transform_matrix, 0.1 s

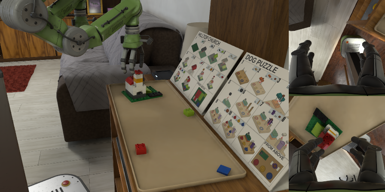R 444 -107 162, 2 1 -100, -83 -56 -2, 72, tips 18 -43 147, 18 45 146, -18 45 146, -18 -45 146. L 392 321 189, 0 0 -100, 0 -100 0, 126, tips 18 74 147, 18 -74 147, -18 -74 147, -18 74 147. Base. Camera -147 -1058 523, 52 75 -41, 83 -56 0
right matrix: 0.561 -0.828 0.017 0.444 -0.828 -0.561 0.009 -0.107 0.002 -0.019 -1.000 0.162; gripper: 0.072; thumb: 0.018 -0.043 0.147; index: 0.018 0.045 0.146; middle: -0.018 0.045 0.146; ring: -0.018 -0.045 0.146
left matrix: 1.000 -0.001 -0.001 0.392 -0.001 -1.000 0.001 0.321 -0.001 -0.001 -1.000 0.189; gripper: 0.126; thumb: 0.018 0.074 0.147; index: 0.018 -0.074 0.147; middle: -0.018 -0.074 0.147; ring: -0.018 0.074 0.147
base: 0.000 0.000 0.000

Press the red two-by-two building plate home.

right matrix: 0.562 -0.827 0.001 0.433 -0.827 -0.562 0.000 -0.110 0.001 -0.001 -1.000 0.162; gripper: 0.073; thumb: 0.018 -0.043 0.146; index: 0.018 0.045 0.147; middle: -0.018 0.045 0.147
left matrix: 1.000 -0.001 0.000 0.392 -0.001 -1.000 0.001 0.321 0.000 -0.001 -1.000 0.189
